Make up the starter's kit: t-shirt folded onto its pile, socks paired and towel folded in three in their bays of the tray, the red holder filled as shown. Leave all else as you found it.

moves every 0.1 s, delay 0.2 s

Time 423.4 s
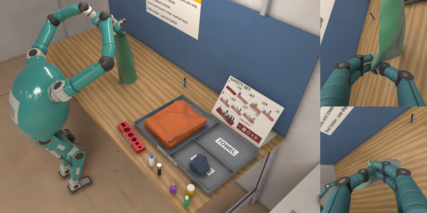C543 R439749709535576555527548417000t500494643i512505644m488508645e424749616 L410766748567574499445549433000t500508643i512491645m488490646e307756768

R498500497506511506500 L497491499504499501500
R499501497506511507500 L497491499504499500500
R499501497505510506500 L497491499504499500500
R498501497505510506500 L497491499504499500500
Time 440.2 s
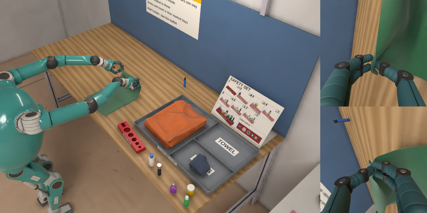C543 R461840684552559562445579472000t500494643i512505644m488508645e398800580 L428838725572559536461578450000t500507643i512491645m488490646e313796688

R496500497498500502500 L496500496499500502500
R493500495497500502500 L493501495498500504500
R492501494497500503500 L491501493497500504500
R491502493496500504500 L490502492497500505500
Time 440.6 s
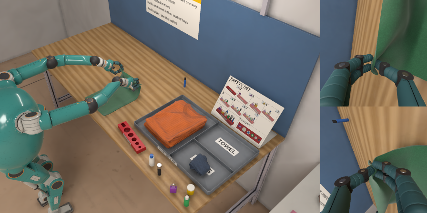C543 R460840683551561561444577470000t500494643i512505644m488508645e398799579 L427838724571561535460576450000t500507643i512491645m488490646e312795690

R491503494495499504500 L489503492498500505500
R491503494496499503500 L489504492498500504500
R491504494497500503500 L489506492498500504500
R491505493497500503500 L490506493498500504500
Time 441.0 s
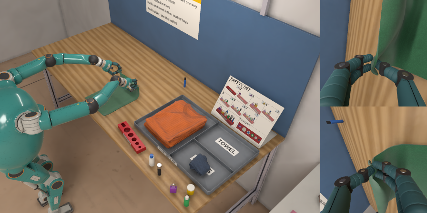C543 R456841680548566558440573466000t500494643i512505644m488508645e399798578 L423839721567566533455572447000t500507643i512491645m488490646e309793692

R492506494497500502500 L491507493498500504500
R492507494497500502500 L491507493498500503500
R492507494497500503500 L490508493498500503500
R492507494498500503500 L490508493498500504500
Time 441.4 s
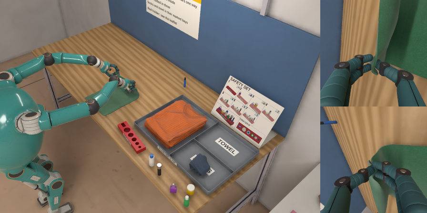C543 R452843678545571555438569462000t500494643i512505644m488508645e401798575 L418842718563571531451568445000t500507643i512491645m488490646e307792694

R492508494498500502500e503498496 L491508492498500504500
R492508494497500502500 L492508493499500503500
R493507495497500502500 L491508493499500503500
R493508495497500503500 L491508493498500503500
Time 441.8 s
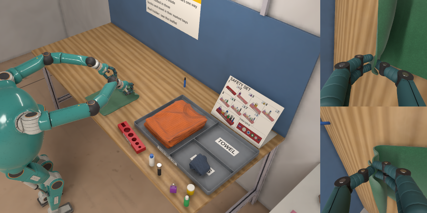C543 R449847675543574552435565460000t500494643i512505644m488508645e402798573 L414845715560575529448564443000t500507643i512491645m488490646e305792696

R493509494497500503500 L492509493498500503500
R493508495497500502500 L492510494498500503500
R493508495497500502500 L492510494498500504500e498498501
R493509495498500502500 L492510494498500504500
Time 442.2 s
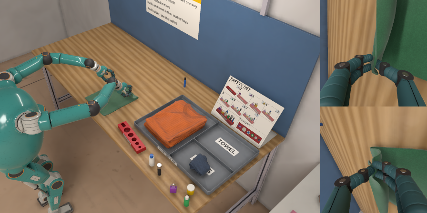C543 R445850672540578548433561457000t500494643i512505644m488508645e402798572 L410849712556578528445560442000t500507643i512491645m488490646e303793697

R494509495498500503500 L493509494499500503500
R495509495497500503500 L493510494499500503500
R494509496497500502500 L493510494498500503500
R494510496498500502500 L493511494
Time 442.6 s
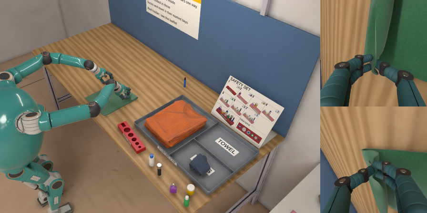C543 R442854670537581545431557455000t500494643i512505644m488508646e403799571 L406854709552581526442556441000t500508643i512491645m488490646e302793697

R494510495498500502500 L493511494499500502500
R495510495498500501500 L493511495499501502500
R496508497498500501500 L495509496499501502500
R497506498 L496507497
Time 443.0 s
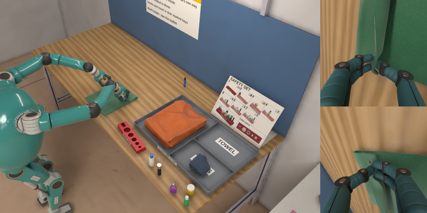C543 R440859668535584542429553453000t500494643i512505644m488508646e403801571 L403859706549584524440553439000t500508643i512491645m488490645e301794698

R498504499 L498504497
R499502499 L499502499
hold
hold
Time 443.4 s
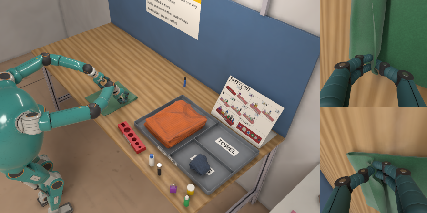C543 R438862667534585541429552452000t500494643i512505644m488508646e403802570 L401862705548585523439551440000t500508643i512491645m488490645e300795698

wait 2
Rt500513493i500490495m500488494 Lt500486493i500512495m500513495
Rt500504498i500498499m500495498 Lt500494498i500505498m500506498
Rt500494502i500506501m500503500 Lt500505501i500497500m500498500
Rt500490503i500509502m500506501 Lt500508502i500494501m500495501
Rt500489503i500509502m500507501 Lt500509502i500494501m500495501
Li500496501
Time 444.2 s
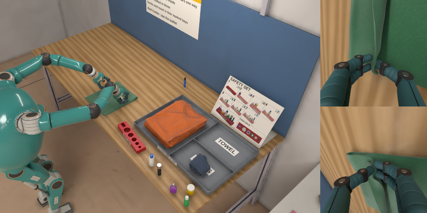C543 R438862667534585541429552452001t500492643i512509645m488510646e403802570 L401862705548585523439551439003t500510644i512489646m488489646e300795698

Rt500498500i500502500m500502500 Lt500502501
hold
Rt500501500
hold
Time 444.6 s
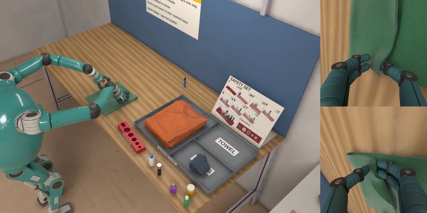C543 R438862667534585541429552452014t500484645i512515646m488515646e403802570 L401862705548585523439551440015t500516646i512485646m488485647e300795698

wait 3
R499499499 L499499499
R499498499t500498500i500502500m500502500 Lt500501500i500499500m500499500
R498497498 L498498499500499501500
R496496497499500501500t500496500i500504500m500504500 L496496498t500504500i500496500m500496500
R495494494 L494494496499500501500m500497500
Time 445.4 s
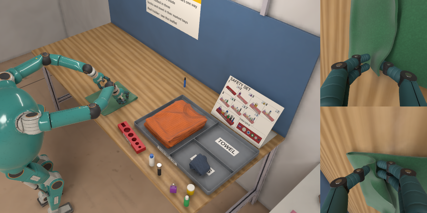C543 R438861666534585541429552452015t500483646i512516646m488516646e403801570 L401861705548585523439551439015t500517646i512485647m488484647e300795699

R493493493498500502500t500497500i500504500m500503500 L492493495499500502500t500504500i500496500m500496500
R492491494497500503500t500498500m500502500 L492491494498500503500
R492489494496500503500t500497500i500503500m500503500 L493489494498500504500t500503500i500497500m500497500
R491487493496500503500t500498500m500502500 L492487495498500505500
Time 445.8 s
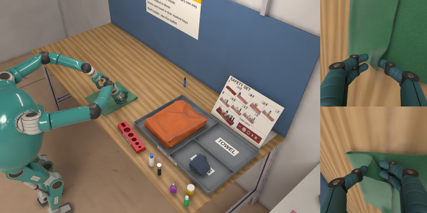C543 R435859664532586539428549451023t500479646i512519646m488519646e404800568 L398859703545586523438549439023t500521646i512481647m488481647e299793700

R491486493496500503500t500498500i500502500m500502500 L492486494497500505500i500498500m500498500
R491486494497500503500 L493485495498500504500
R493488494497500503500t500499500m500501500 L494488496498500503500t500501500i500499500m500498500
R495491496i500501500m500501500 L495490497498500503500i500499500m500499500
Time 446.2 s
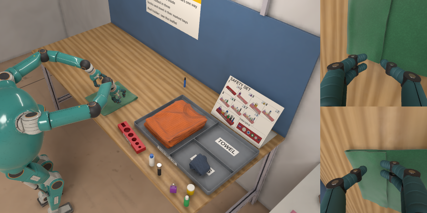C543 R431853661529590534426543449028t500477646i512522646m488522646e405796567 L394853700540590519435542437028t500523646i512478647m488478647e298789700

R496493497498498501500 L497493498
R497496497498495500500 L499496499500500501500
R498496497497492499500 L499498498500501501500
R497495496496488499500 L498497498499501502500
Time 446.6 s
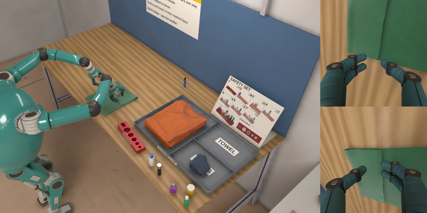C543 R429849659526591531426539446029t500476646i512523646m488523646e405793566 L392849699537591518434539436030t500524646i512477647m488477647e297786700

R496494495495486498500 L498496499499500502500
R496494495495485498500 L498496499500500502500
R496494495495484498500 L498497498500501502500
R496494495495484498500 L498497498499501502500
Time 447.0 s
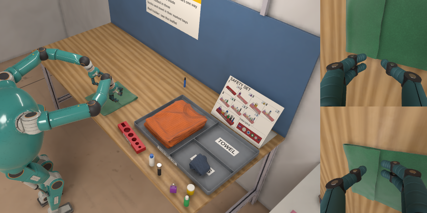C543 R427847657522593530438537430029t500476646i512523646m488523646e406791565 L392848698534592517432537436030t500524646i512477647m488477647e298786700

R495495496495484498500 L498496498499500503500
R496494496495484498500 L497496498
R496494495495484498500 L497497498499500502500
R496495495495484498500 L497497498499501502500
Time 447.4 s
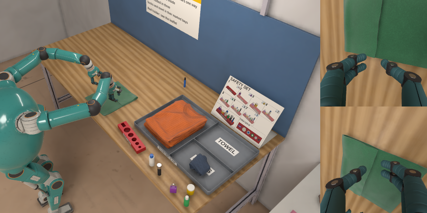C543 R425845655518595527459532415029t500476646i512523646m488523646e406790564 L391846697531594516430534437030t500524646i512477647m488477647e298784699

R495496495495485499500 L498496498499501502500
R496495496495485498500 L498496498499500503500
R496495496494484498500 L498497498
R495496496494484498500 L497497498500501502500
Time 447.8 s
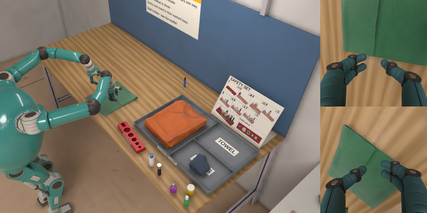C543 R423842652514596524481526405029t500476646i512523646m488523646e406788564 L389845697528595514429531437030t500524646i512477647m488477647e298783699

R495496497495484498500 L496497498500501502500
R495496497495484498500 L497496498499500502500
R496496496495485498500 L498497497499500502500
R496496497495485498500 L498497497499501503500
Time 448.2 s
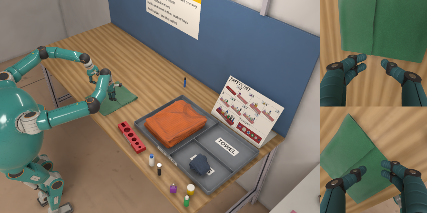C543 R421840651512598518506518402029t500476646i512523646m488523646e405786565 L388843696525596514427528437030t500524646i512477647m488477647e299782699

R496497497495484498500 L497497497
R496498497495484498500 L497497498499500502500
R495498497495484499500e498495504 L496497498499500502500
R495498497495484499500e498494504 L497497497500501502500
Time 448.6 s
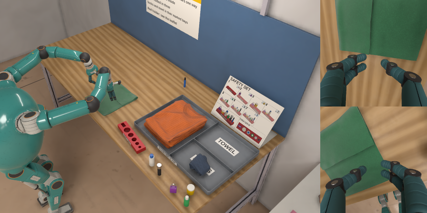C543 R419839649511598513530510405029t500476646i512523646m488523646e405785566 L387842694522597512426525437030t500524646i512477647m488477647e299782698

R496498497496484498500 L497497497500501502500
R496498497497484499500 L497498497499500503500
R498498498498488500500 L498497498499500502500
R499499499500494500500
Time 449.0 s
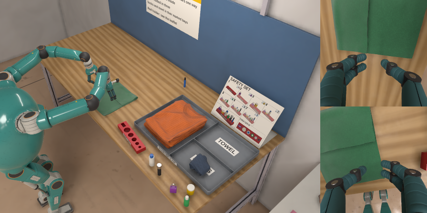C543 R417838648511599509553502415029t500476646i512523646m488523646e404783568 L385841693519598511425522438030t500524646i512477647m488477647e300781698

hold
hold
hold
hold
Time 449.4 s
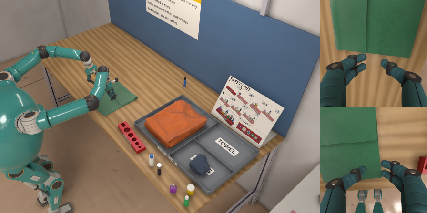C543 R417838647510599509560502420029t500476646i512523646m488523646e404783567 L385840693518598511424521438030t500524646i512477647m488477647e300780698

R498500499499493500500t500499500m500501500 L498499499500500501500
R496499498498486500500 L497498498500501502500
R496498497499483500500 L497497497499501502500
R496498497499483500500i500501500 L497498497499500502500
R496499498498484500500 L497498497499500502500
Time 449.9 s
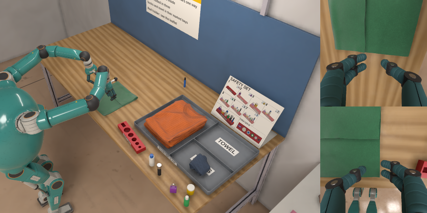C543 R416837647509599509570500429030t500476646i512523646m488523647e404783567 L384840692516598510424519438030t500524646i512477647m488477647e300780698

R496499498498484500500 L496498497499501502500
R496498498499483500500 L496497498499501502500
R496498498499483500500t500499500m500501500 L497497498500500503500
R496498498499483500500 L497498497499500503500
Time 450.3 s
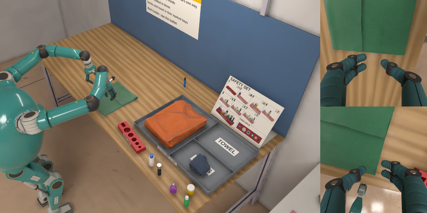C543 R414837646506599508586499449031t500475646i512524646m488524647e405783566 L382839691513599509423516439030t500524646i512477647m488477647e300779698

R496499498499483500500 L496499496t500501500i500499500m500499500
R496499498498484500500 L496498497499500501500
R496499499498484500500i500501500 L497497497499500502500
R496499499499483500500 L497498497498500502500
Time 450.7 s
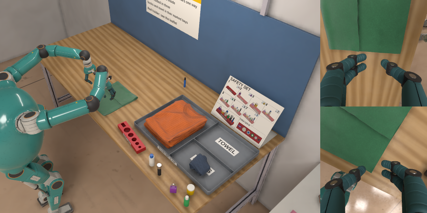C543 R412836645504600507596498473032t500475646i512524646m488524647e405783565 L380838690510599508422513439030t500524646i512477647m488477647e300779697

R496499499499483500500 L497499496498500502500t500501500i500499500m500499500
R496499499499484500500 L496498496499500502500
R496499499499484500500t500499500i500501500m500501500 L496497495499500502500
R496499499498483500500 L496498496498500502500
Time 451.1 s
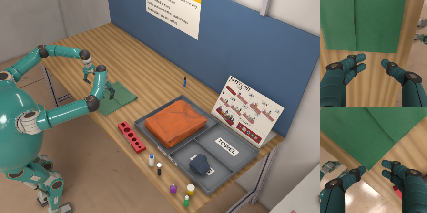C543 R410836644502600506600498498033t500475646i512525646m488524647e405783566 L379837688507600505422509438032t500525646i512476647m488476647e300778697

R495499500498483500500 L497499496t500501500i500499500m500499500
R495499500499484500500 L497499496499500502500
R496500500499484500500 L496498495499500502500i500499500
R496500499498483500500 L496498495498500502500
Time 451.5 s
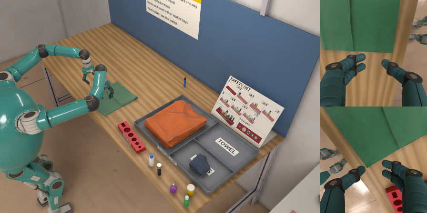C543 R408835644501600504597498523034t500474646i512525647m488525647e404783567 L377836686505600503421506438034t500526646i512475647m488475647e300778697

R496500500498483500500 L496499496498500502500i500499500m500499500
R496499500499485500500 L497499496
R497499500499487500500 L497499495499500501500
R498500500499490500500 L498499496499500501500
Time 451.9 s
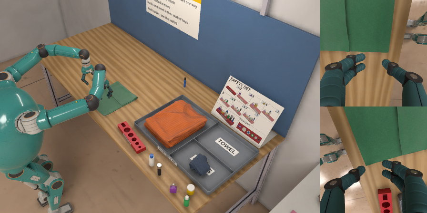C543 R406835644500600501587499550035t500474646i512525647m488525647e404783568 L375835684502600501421502438035t500526646i512474647m488474647e300778697

R498500500500493500500 L499500498499500501500
R499501500500496500500
L499500500
hold
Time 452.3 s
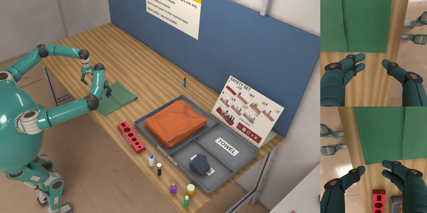C543 R405835644500600501581499559035t500474646i512525647m488525647e404783568 L375835683500600500421500438035t500526646i512474647m488474647e300778697

hold
B501500500
B507500500
B518500500
B531500500
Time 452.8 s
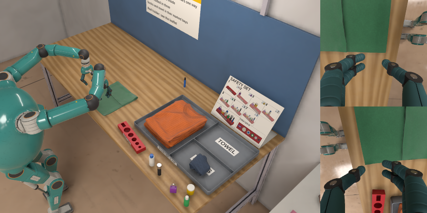C543 R405835644500600500580500559035t500474646i512525647m488525647e404783569 L374835683500600500421500438035t500526646i512474647m488474647e300778697

B542500500
L503502502 B551500500
B558500500
B562500500
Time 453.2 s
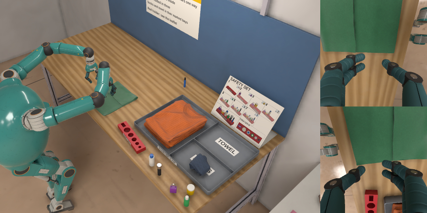C543 R415835651500600500581499559035t500474646i512525647m488525647e413783576 L384835690501600500421500438035t500526646i512474647m488474647e310778705

R501500501 B562500500
B560500500
B555500501
B548500501
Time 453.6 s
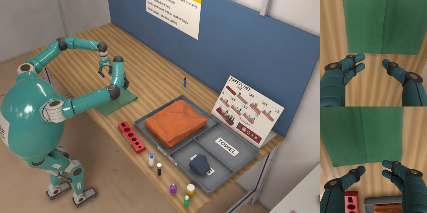C543 R436835668500600500581500559035t500474646i512525647m488525647e434783593 L405835707500600500421500438035t500526646i512474647m488474647e331778721

B539500500
B528500500
B515500500
hold
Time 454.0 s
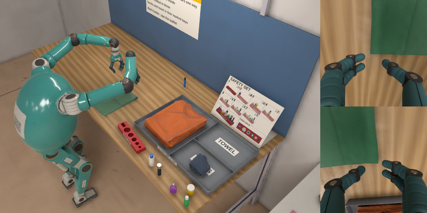C543 R454835682500600500580500559035t500474646i512525647m488525647e451783606 L423835721500600500421500438035t500526646i512474647m488474647e348778735

hold
hold
hold
hold
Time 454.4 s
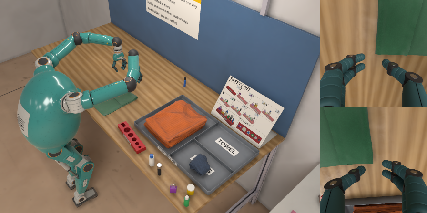C543 R456835684500600500580500559035t500474646i512525647m488525647e454783609 L425835723500600500421500438035t500526646i512474647m488474647e351778737

hold
hold
R499504499 L499504499
R499510499499500501500 L499510499499500501500
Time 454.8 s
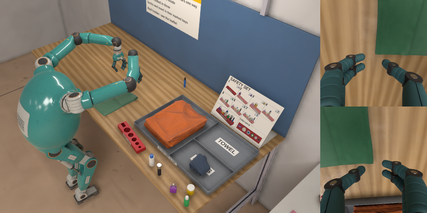C543 R456835684500600500580500559035t500474646i512525647m488525647e454783609 L425835723500600500421500438035t500526646i512474647m488474647e351778737

R499516498498499502500 L499516499498500502500
R499520498498499503500 L499520498498500502500
R498523498 L498522497498500503500
R498523497499500502500 L498523497498500503500
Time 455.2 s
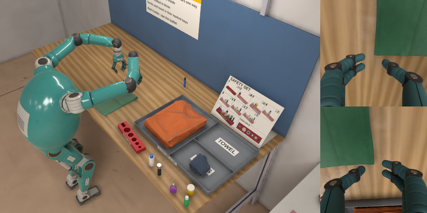C543 R456839683499600499580502560035t500474646i512525647m488525647e455785609 L425839722499600498421498438035t500526646i512474647m488474647e351780737

R498523497498499503500 L498523497498500503500
R499523497498499503500 L497524497
R498524497498499503500 L497523497499500502500
R498523497498500503500 L498523497498500503500
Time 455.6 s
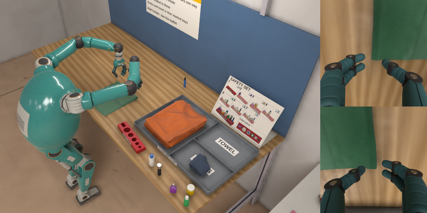C543 R455849682495600496579506560035t500474646i512525647m488525647e455791609 L424849721494600495422493438035t500526646i512474647m488474647e353785737

R498522498498500502500 L499522497498500503500
R499519498498499502500 L498519498498500502500
R499514498 L498514498
R499509499 L499510499499500501500
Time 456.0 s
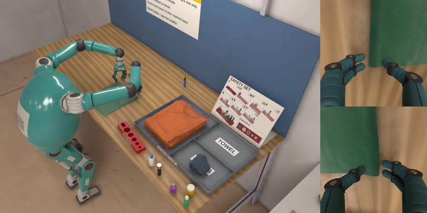C543 R454859681491599493579512561035t500474646i512525647m488525647e454797610 L423859720490599493422488439035t500526646i512474647m488474647e355791736

R499505499500500500500 L500505499
hold
hold
hold
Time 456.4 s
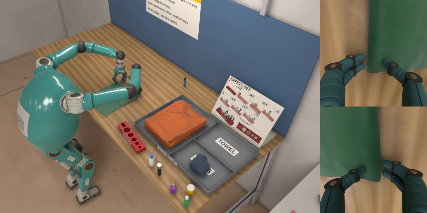C543 R454864680489599492578513561035t500474646i512525647m488525647e454799611 L422864719489599491422486439035t500526646i512474647m488474647e355794735

hold
R501502500 L500502500
R501504500 L500503500
R500503500 L500503500
hold
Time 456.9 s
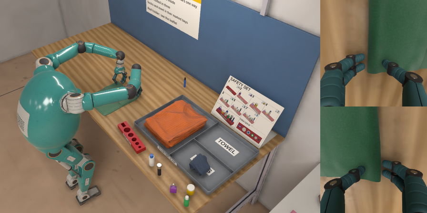C543 R454864680489599492578514561035t500474646i512525647m488525647e454799611 L422864719489599491422486439035t500526646i512474647m488474647e355794736

Rm500501500
Rt500499499
hold
R500502500 L500502500
R500503500 L500503500
Rm500502501
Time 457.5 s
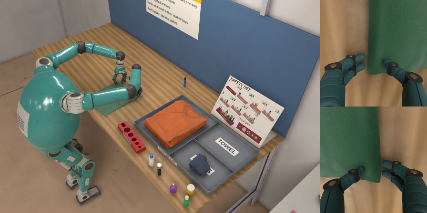C543 R454865680490599492578513561035t500473645i512525646m488525646e454799611 L422865719489599491422486439035t500526646i512474647m488474647e356794735

R499503500 L500502500t500501500
Rt500500501i500501501
Lt500501499
Lm500499500
Ri500502501m500503502 L500503500
Rt500501500
L499503500m500499500
hold
R500504500 Li500499500
Rm500504501 Lm500499500
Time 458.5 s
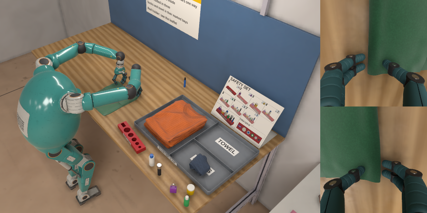C543 R454865680490599492578513561035t500473646i512525647m488525647e454799611 L422866719490599492422487439036t500527645i512475646m488475646e355795735

Rt500501500i500501500m500501500 Lt500497500i500502500m500502500
R499504499t500504499i500497499m500497499
R498504499t500508498i500494499m500494499 L499503499t500492498i500507499m500507499
Rt500512496i500490498m500491498 L498503499t500485495i500512497m500512497
R498503498t500517494i500487496m500487496 L498502499t500485495i500512497m500512497
R498502498t500515495i500488497m500488497 L498501500t500484494i500513496m500513496
Rt500510497 L498500499t500490497i500510498m500509498
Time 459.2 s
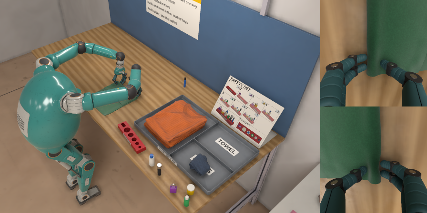C543 R453865680490599492578513561023t500480644i512520646m488520645e454800611 L422866719489599491422486439023t500520643i512480645m488480645e355795736

R499501499t500505500 Lt500494499i500506499
R499501499t500503501i500496500m500496500 L499501500t500497500i500503500m500505499
R499501498t500501501i500497500m500497500 L498502500t500498501i500502501m500504500
L498502499t500499501i500501501
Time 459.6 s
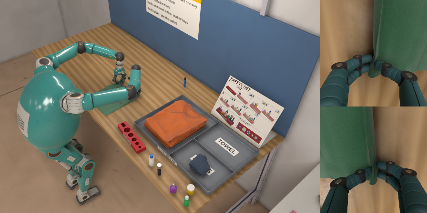C543 R453865680489599492578513561006t500490641i512513644m488512644e454800610 L421866718489599491422486439004t500510641i512490643m488488644e355795736

R499502499 L498501499t500498500i500502500
R498502499 L498501499i500503500
R498501498t500502500i500496499m500496499 Lt500498500
Rt500504499i500494499m500494499 L499501499t500497499i500504499m500503499
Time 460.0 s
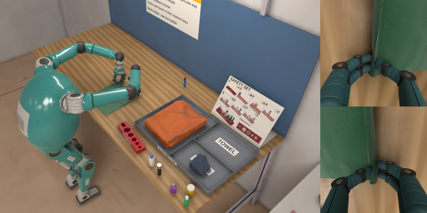C543 R452865679489599492578513561006t500490642i512513645m488513645e454800609 L421866718489599491422486439004t500510642i512489645m488490644e354795736

R499502498t500509497i500491497m500491497 L498501499t500494498i500506498m500505499
Rt500511495i500489496m500489496 Lt500492497i500508497m500507498
R499502498t500512495i500489496m500488495 L498502499t500490496i500509497m500508497
Rt500513494i500488495m500487495 Lt500488495i500511496m500510496
